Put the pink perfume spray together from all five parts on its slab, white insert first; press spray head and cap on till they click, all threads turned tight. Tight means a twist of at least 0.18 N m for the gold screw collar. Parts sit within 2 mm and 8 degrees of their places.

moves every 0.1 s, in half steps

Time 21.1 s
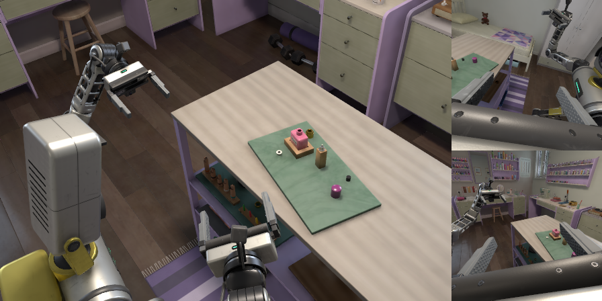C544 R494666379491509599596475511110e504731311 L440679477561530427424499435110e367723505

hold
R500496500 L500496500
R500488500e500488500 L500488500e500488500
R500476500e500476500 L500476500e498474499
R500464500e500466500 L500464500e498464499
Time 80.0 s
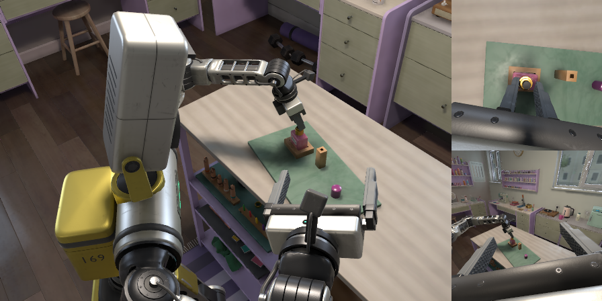C544 R530621354530509595593475473110e512687289 L543727504533594509526500404026e457685520

L500492500
L501480498
L504470486500502500500
L509468471500504500505
L518484449500508500500
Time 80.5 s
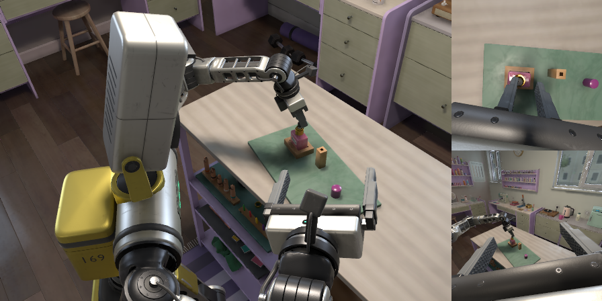C544 R530621354530509595593475473110e512687289 L545721500533594508524500403031e459685520

L525504428500512500504
L530524413500514500500
L534532405500514500504
L535536403500512500500
L534536405500512500504
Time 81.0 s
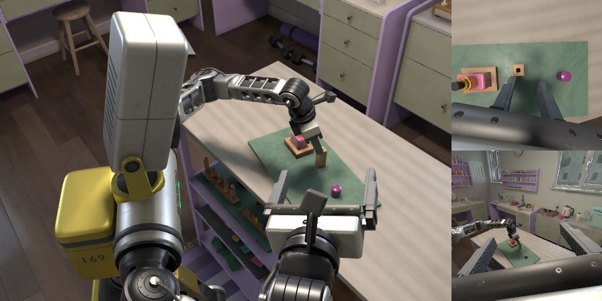C544 R530621354530509595593475473110e512687289 L554728476534594504512500401042e475692513

L534536405500514500500
L532536409500514500500e555520458
L527536420500512500500
L521534437499510497500
L513530462498506499500
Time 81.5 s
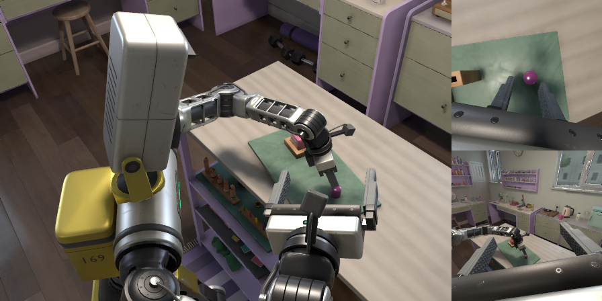C544 R530621354530509595593475473110e512687289 L561737455534594501501500400042e488698502

L505524485500502500503
L500514496
hold
L499500502
hold
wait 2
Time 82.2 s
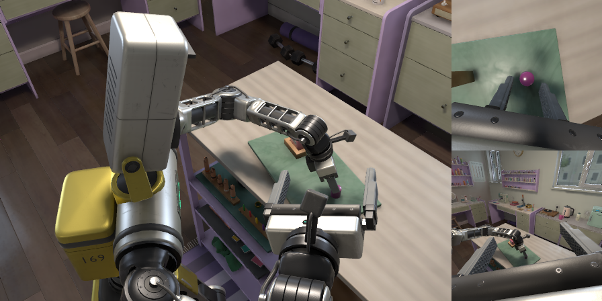C544 R530621354530509595593475473110e512687289 L561740454534594500501500400045e489700501

L504508500500500500497
L506520501500500500494
L507530499
L509534500
L507532499
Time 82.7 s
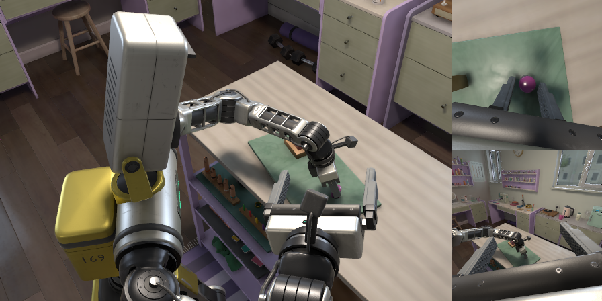C544 R530621354530509595593475473110e512687289 L563746454534594501501500400039e489702500

L503524499
hold
L500502500500500500497
L500500500
L500500500500500500464
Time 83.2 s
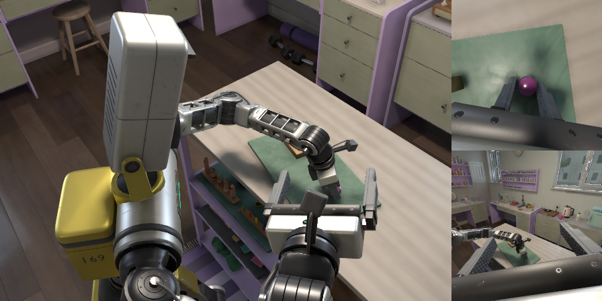C544 R530621354530509595593475473110e512687289 L563749454534594501501500400027e489703499

hold
hold
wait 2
L499488502
L497476505
L487460523
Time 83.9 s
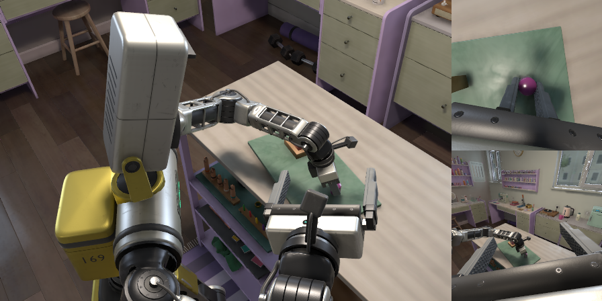C544 R530621354530509595593475473110e512687289 L563745455534594500501500400027e489702500

L476450546500498500500
L464446567500496500500
L457448581
L454450589499496502500
L450450591499496502500
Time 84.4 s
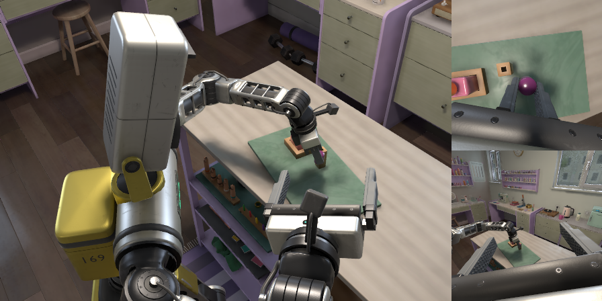C544 R530621354530509595593475473110e512687289 L552731475534594501504500400027e476694512

L451452590500496500500
L452454588500496500500
L458458580500496500500
L466462568502496501500
L475474548
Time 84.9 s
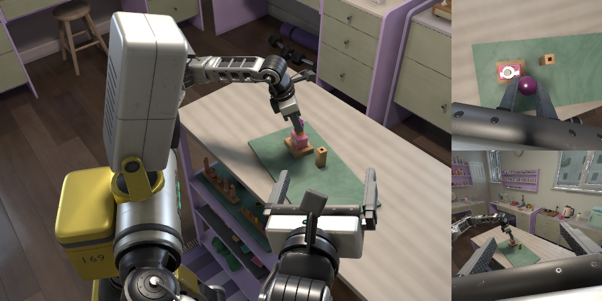C544 R530621354530509595593475473110e512687289 L540719496534594503507500400027e457684520

L484484530
L493494514
hold
hold
L506502505
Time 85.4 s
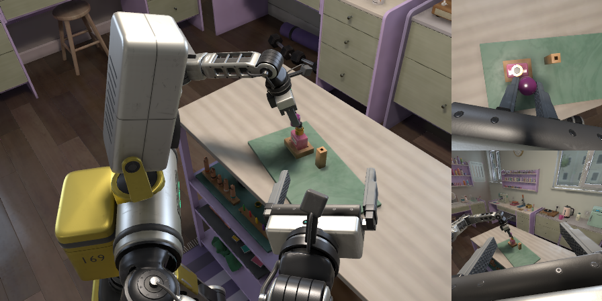C544 R530621354530509595593475473110e512687289 L539718499534594503507501400027e454682521

L511504514
L518508524
L522514528
L517522521
L508528511
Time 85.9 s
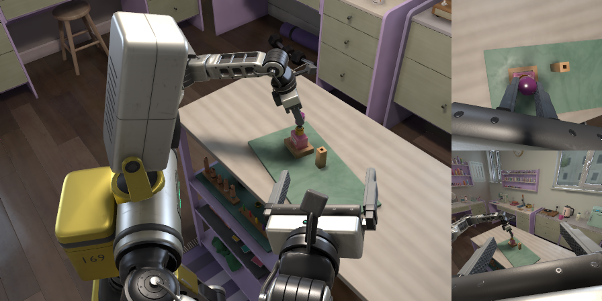C544 R530621354530509595593475473110e512687289 L543722504534594503507500400027e456683521

L503524504
L500518500
L500510500
hold
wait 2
L498502499
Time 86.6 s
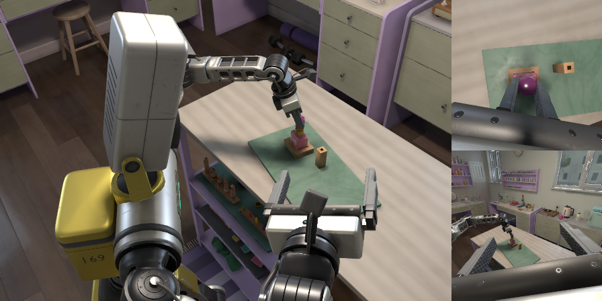C544 R530621354530509595593475473110e512687289 L543725504534594503507501400027e456684521

L498504499499498497500
L497508501
L500512500500500500500
L500516500
L500524500498500504500
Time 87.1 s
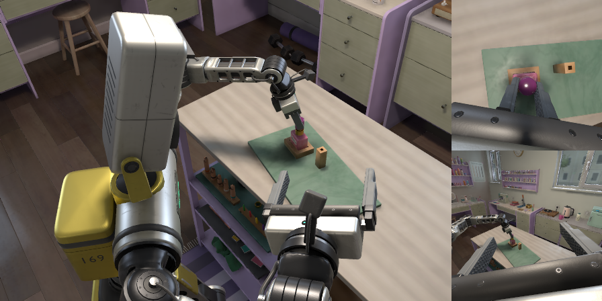C544 R530621354530509595593475473110e512687289 L543726504536593503508500400027e454684521

L500526500
hold
hold
L500510500
L500498500503502504500
L501492498
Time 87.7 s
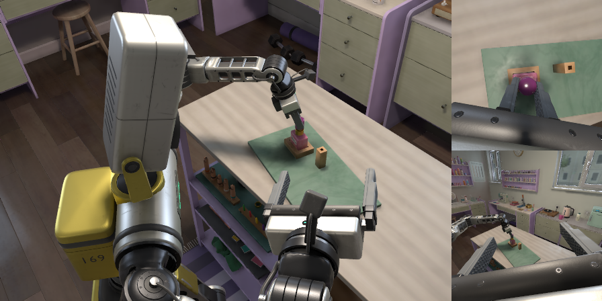C544 R530621354530509595593475473110e512687289 L543726504535594503508500400027e455684521

L503492499499500502500
hold
L502498501500500500500
L500498500
hold
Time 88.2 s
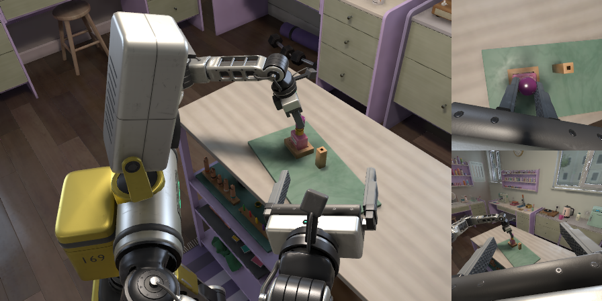C544 R530621354530509595593475473110e512687289 L543725504534594503508500400027e456684521

hold
hold
L497504501
L497508501503500499500
L500510500
L500512500
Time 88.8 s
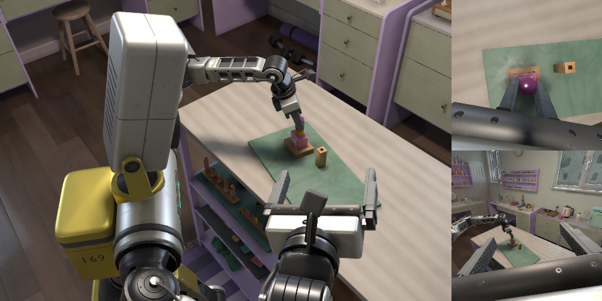C544 R530621354530509595593475473110e512687289 L543726504535594504508501400027e455684521

L500518500
L500520500499500502500
hold
hold
hold
L500520500498500504500
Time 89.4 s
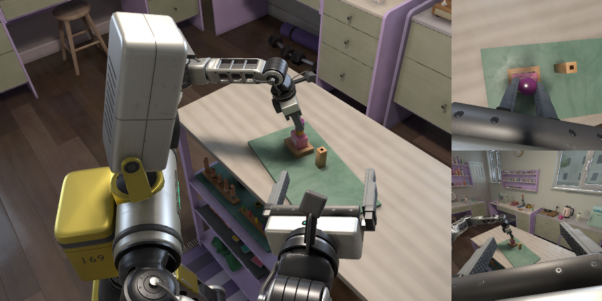C544 R530621354530509595593475473110e512687289 L543728504534594503508501400027e455684521

L500526500
L500536500497500505500
L500544500
L500546500497500505500
hold
